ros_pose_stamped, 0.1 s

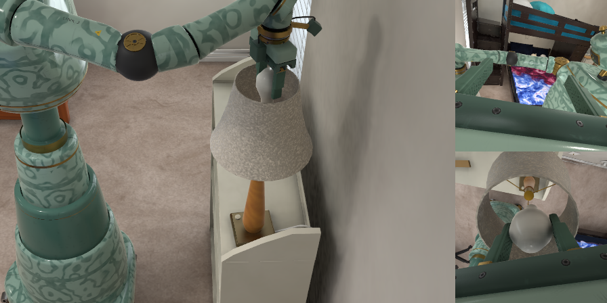R 572 -254 498, -1 -1 -100, 41 -91 1, 55. L 388 114 873, -32 -94 -7, -95 32 2, 110. Camera 407 -1314 1339, 6 71 -70, 100 -5 3
right_pose: {position: {x: 0.5721, y: -0.2539, z: 0.4981}, orientation: {x: 0.978, y: 0.211, z: -0.005, w: 0.005}}
right_gripper: {position: 0.0546}
left_pose: {position: {x: 0.3883, y: 0.1145, z: 0.8731}, orientation: {x: 0.432, y: -0.590, z: 0.391, w: 0.559}}
left_gripper: {position: 0.1100}

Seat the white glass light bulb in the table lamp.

right_pose: {position: {x: 0.5713, y: -0.2533, z: 0.4931}, orientation: {x: 0.978, y: 0.211, z: -0.005, w: 0.005}}
right_gripper: {position: 0.0490}
left_pose: {position: {x: 0.3880, y: 0.1144, z: 0.8731}, orientation: {x: 0.432, y: -0.590, z: 0.391, w: 0.559}}
